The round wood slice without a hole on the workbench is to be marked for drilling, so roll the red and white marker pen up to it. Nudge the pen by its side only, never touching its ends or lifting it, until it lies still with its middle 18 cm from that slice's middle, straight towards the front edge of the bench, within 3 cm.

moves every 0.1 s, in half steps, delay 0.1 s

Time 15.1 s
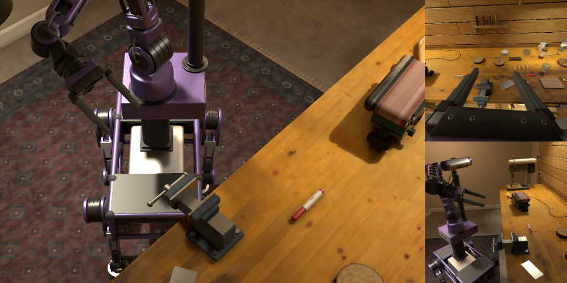C551 R461744467572538442433514427080e450711584

R490504511502496501500e507498494
hold
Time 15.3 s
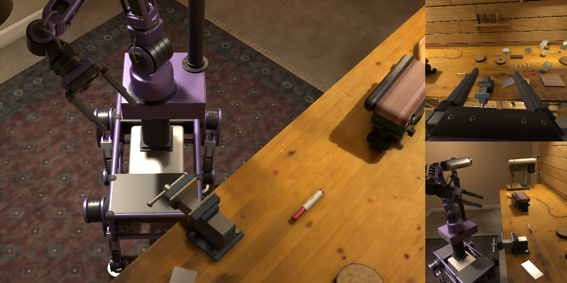C551 R459744469573539444435514426080e451710584

hold
hold
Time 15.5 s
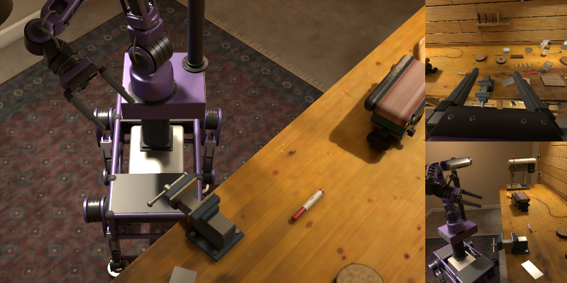C551 R459744469573539444435515426080e451710583

hold
R500502500
R500510500e502510500
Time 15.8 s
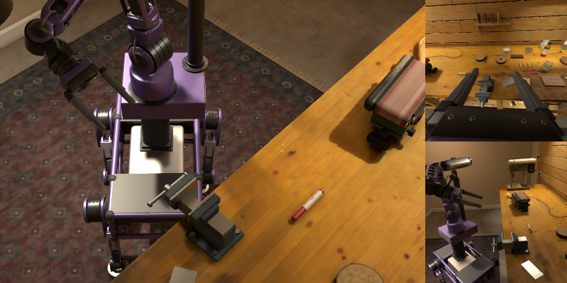C551 R459744469573539444435514426080e451710583

R500526500e502526500
R500540500e500538500
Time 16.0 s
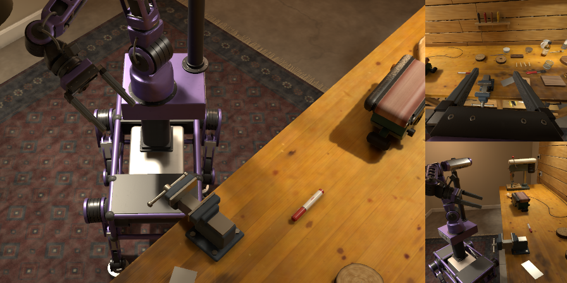C551 R459747469573539444435515426080e451713583

R500548500e500542498
R500550500e500542498
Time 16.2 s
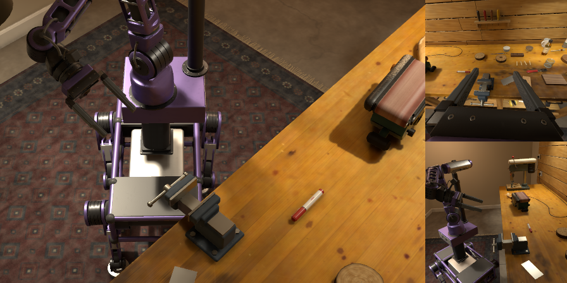C551 R459754469573539444435515426080e451718583

R500546500e500542500
R500540500e500542500
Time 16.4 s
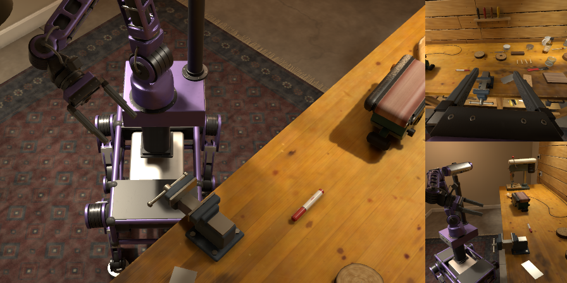C551 R459759469573539444435515426080e451722583

R500532500e500542500
R500516500e500530500
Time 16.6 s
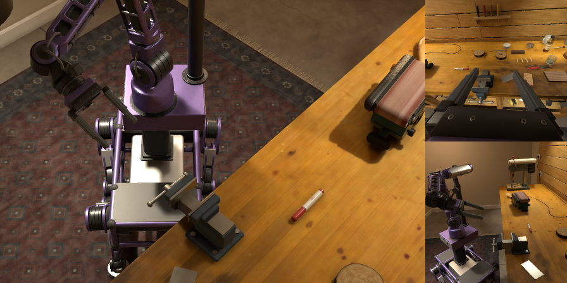C551 R459762469573539444435515426080e451727583

Re500512500
hold
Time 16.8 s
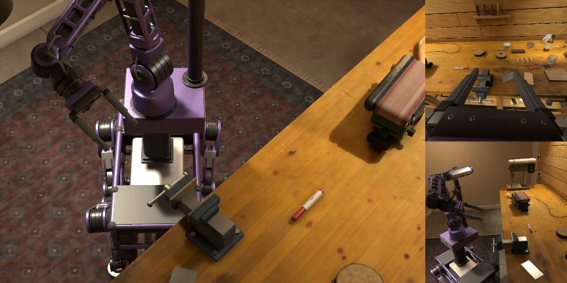C551 R459762469573539444435514426080e451729583

hold
hold
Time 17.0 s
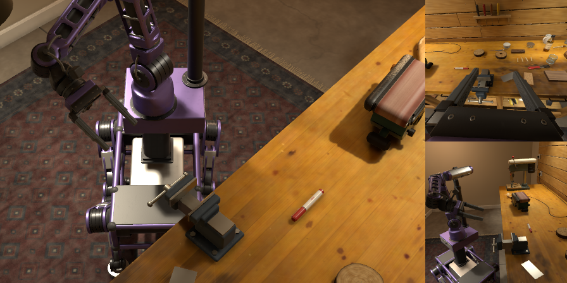C551 R459762469573539444435515426080e451728583

hold
R491504504
R460510522501504496500e499500504
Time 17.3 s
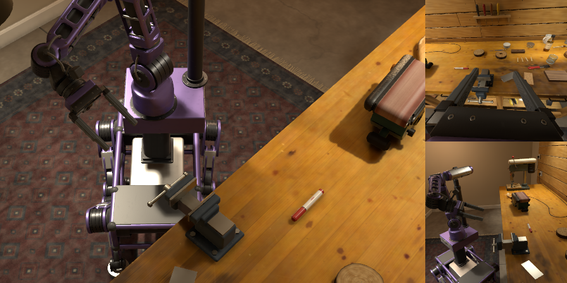C551 R459762469573539444435515426080e451728583

R416516550499508488500e499500511
R382520579494512485500e499500513
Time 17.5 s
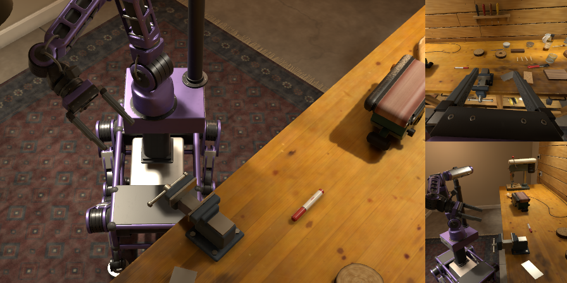C551 R453764472572538442433516427080e451728585

R373524602490514486500e507500511
R387524611491514490500e514498505
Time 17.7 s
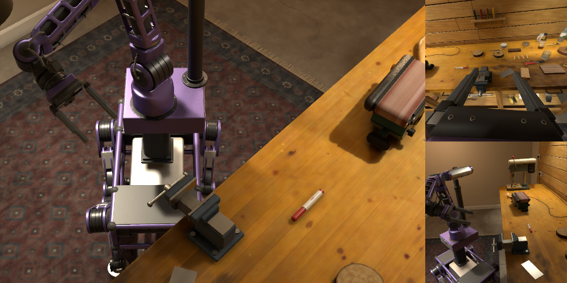C551 R439766482571531437431518430080e452728586

R416516599491512496500e513498501
R449508568493508498500e508498500
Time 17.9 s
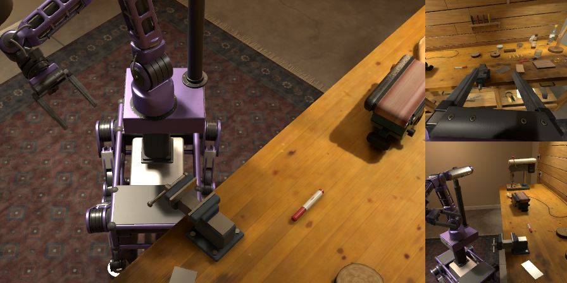C551 R427768494568527432427518434080e453728586

R479504532e502500501
R498502507500500500500e499500502
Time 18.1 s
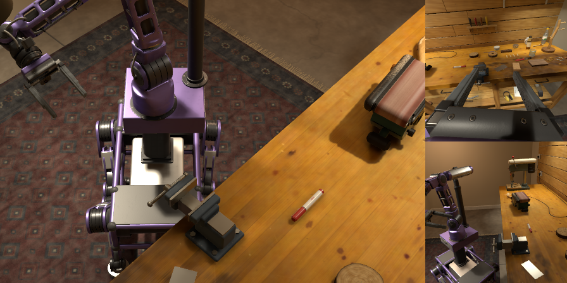C551 R423769500567524429426517436080e454728586

Re499500502
R500500500
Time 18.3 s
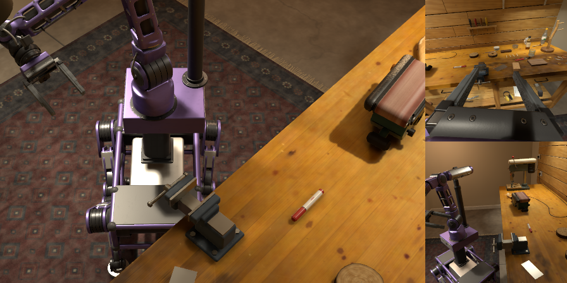C551 R423769500567524429426517436080e454728586

hold
R500492500e500494500
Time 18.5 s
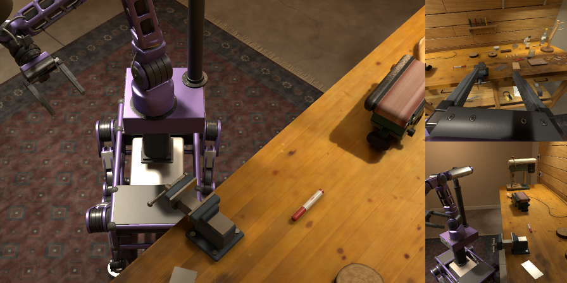C551 R423769500567524430426517435080e454728586

R500478500e500478498
R500466500e500464498
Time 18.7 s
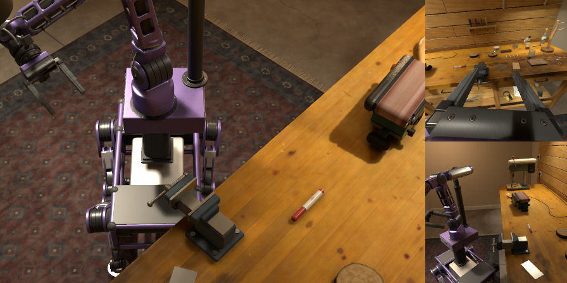C551 R423766500567524430426517435080e454726586

R500458500e501458498
R500460500e500458500
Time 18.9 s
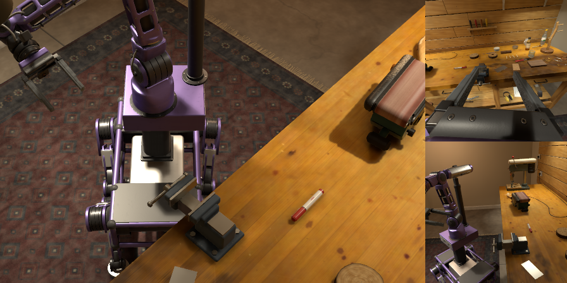C551 R423763500567524430426517435080e454721585

R500468500e497466503
Re497482503
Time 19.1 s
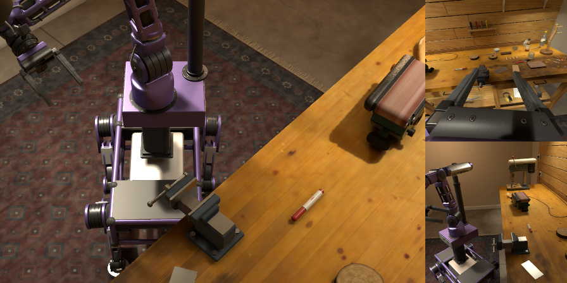C551 R423758500567525430426517435080e454717586

hold
hold
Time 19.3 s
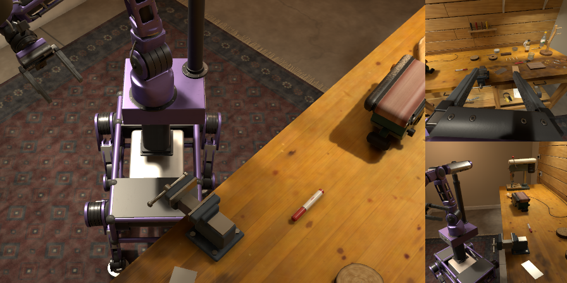C551 R423758500567524430426517435080e454716586

R500498500
hold
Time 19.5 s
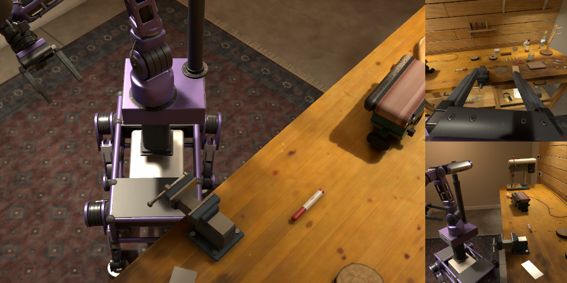C551 R423758500567524430426517435080e454717586

hold
Re490502517
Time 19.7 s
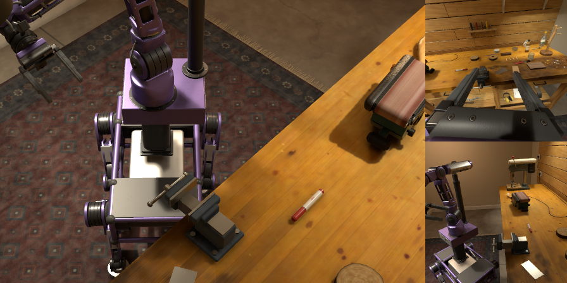C551 R423758500567524430426517435080e454717586

Re477506539
Re468510555
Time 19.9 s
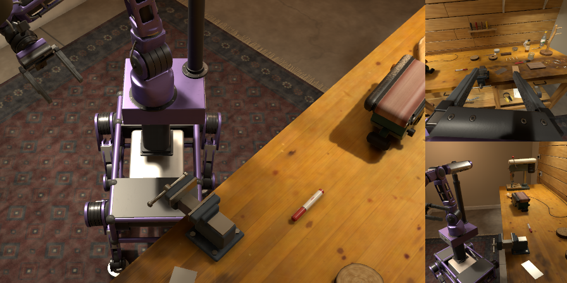C551 R423758500567525430426517435080e451717590

Re462514561
Re458520564
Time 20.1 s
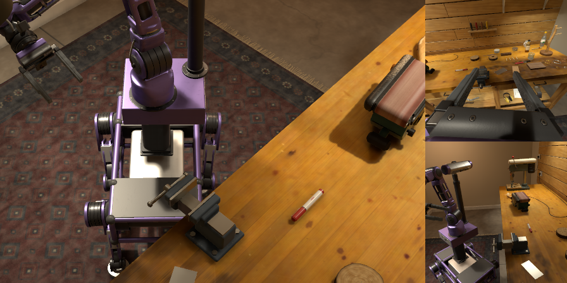C551 R423758500567524430426517435080e447719597

Re454524563
Re453528559
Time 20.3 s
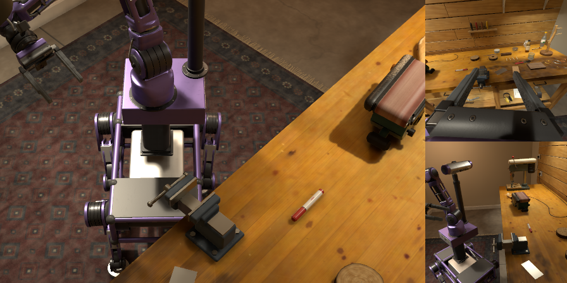C551 R423758500567524430426517435080e442721604

R498500500e451532558
Re450536554
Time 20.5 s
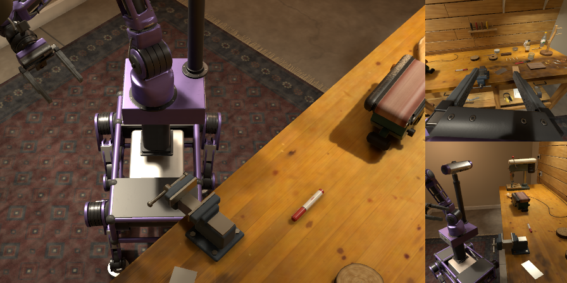C551 R423758500567525430426517435080e436725610

Re451540549
Re451542543
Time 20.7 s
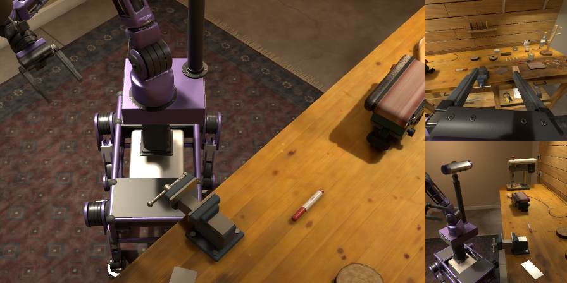C551 R423758500567525430426517435080e431729615

Re450544539
Re449546535
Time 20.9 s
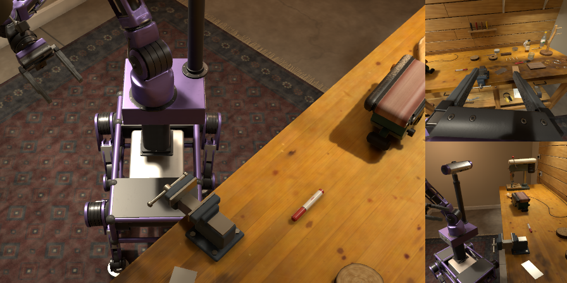C551 R423758500567525430426517435080e425734620

R503500497500500500460e463536524
R512498491500500500460e485514508
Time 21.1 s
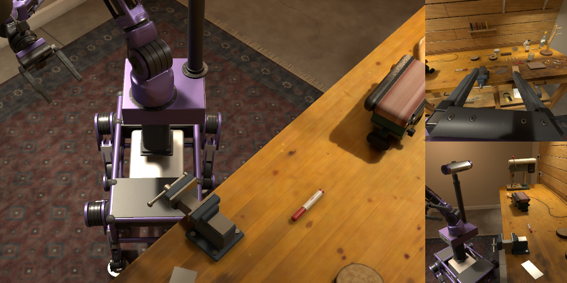C551 R423758500567525430426517435080e421738623

R528498481500502500460
R547498472500502500460
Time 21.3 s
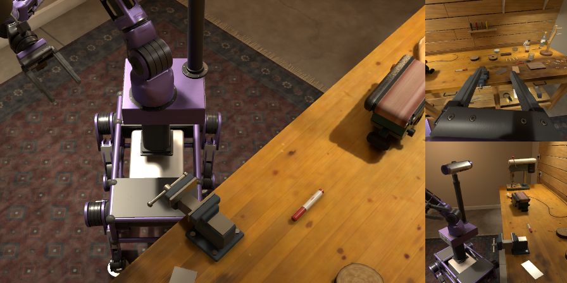C551 R425757499567525430426517435053e421738622

R565498463498502500460
R581498455498502499469
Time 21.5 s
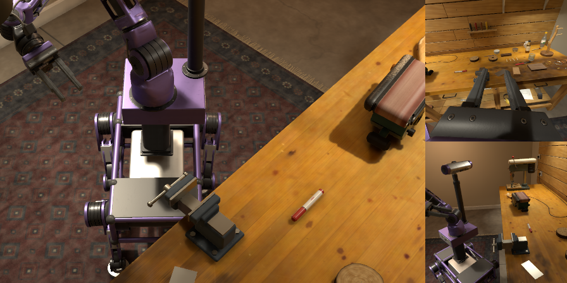C551 R433757494566525429425517436017e422737621

R591502452500504498500
R597506453500504498500
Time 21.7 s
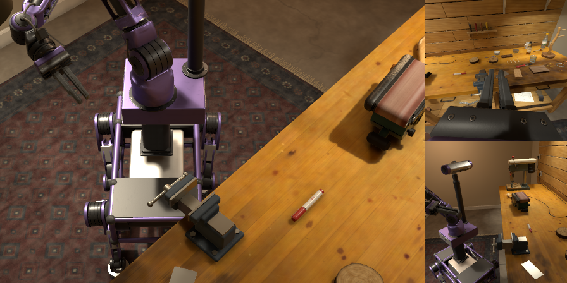C551 R440757490566524429425517436000e424735619

R597508459498506499500e499494488
R596512462498508499500
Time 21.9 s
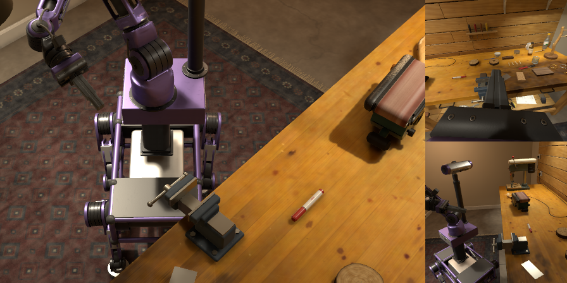C551 R454758484564523427423517438000e424734617

R600516465498510499500
R601520467497510497500
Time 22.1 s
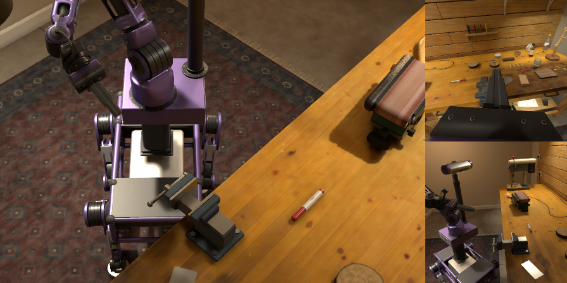C551 R462760481562523425422517440000e423733615

R594520472497510497500
R582520475500508498500
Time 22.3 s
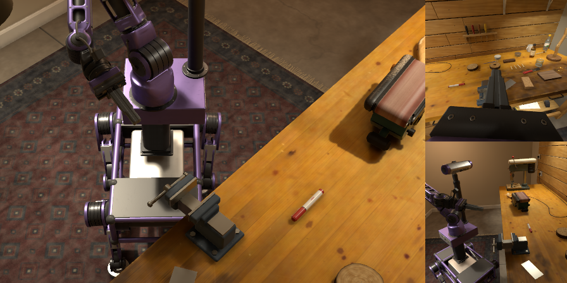C551 R473762478560521423420517443000e419734611

R578520481500508498500
R572522484501508498500e377578397
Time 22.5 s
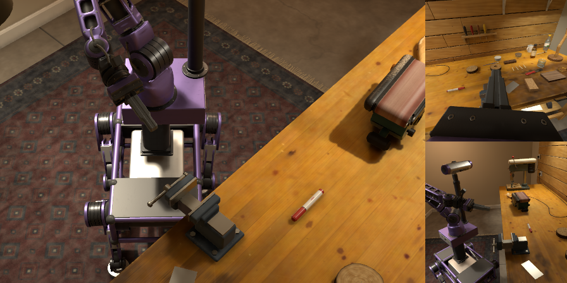C551 R484765475557521420418517446000e411738604

R568528485503506497500e390586373
R570528484503504497500e434564366
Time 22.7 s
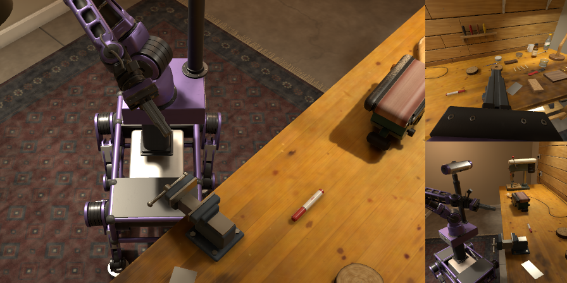C551 R492768473555521420417519448000e398747590

R581530484504504499500e477534366
R591536485506504499500
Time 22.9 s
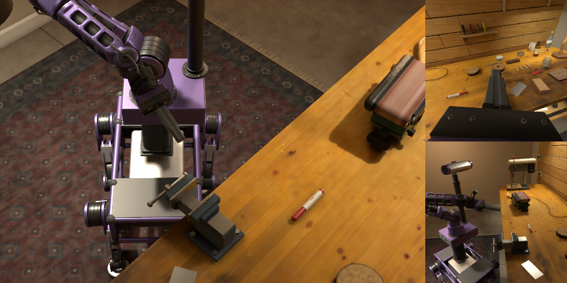C551 R501771472555522419416520449000e395751575

R598544488508502498500
R595546491510500500500
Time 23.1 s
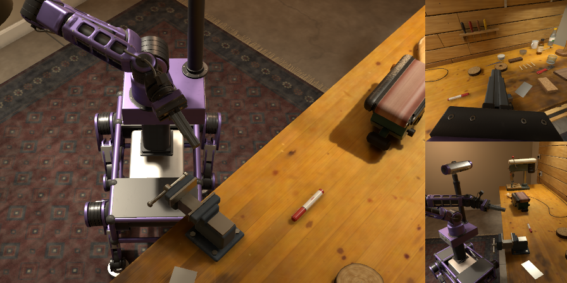C551 R511776470554524419416522450000e399751561

R593548493515498500500e561480404
R592552496516494500500
